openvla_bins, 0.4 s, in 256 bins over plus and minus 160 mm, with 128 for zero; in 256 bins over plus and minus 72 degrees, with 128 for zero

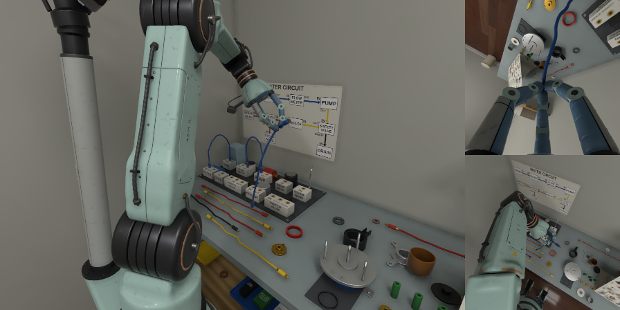R 129 -87 724, 52 85 -5, 62 -33 71, 4, tips 0 -7 147, 9 7 148, -9 6 147. Base. Camera 590, -5 -93 -38

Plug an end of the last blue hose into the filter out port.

128 128 128 128 128 128 43 128 128 128 128 128 128 128 128 128 128 135 128
